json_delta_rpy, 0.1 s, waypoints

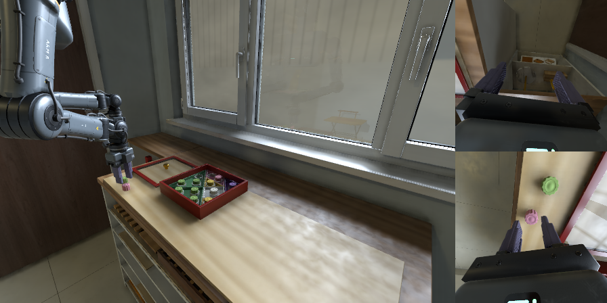R 165 -50 806, 0 0 -100, 89 46 0, 40. L 270 360 870, 0 0 -100, 0 100 0, 94. Base. Camera -25 -904 1206, 63 70 -35, 74 -67 1

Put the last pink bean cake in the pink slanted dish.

{"right": {"position": {"x": 0.4, "y": 1.4, "z": -14.6}, "rotation": {"roll": 0.0, "pitch": -0.1, "yaw": -0.7}}, "left": {"position": {"x": 0.3, "y": 0.1, "z": 0.0}}, "base": {"forward": 0.0, "left": 0.4, "turn_left": 0.0}}
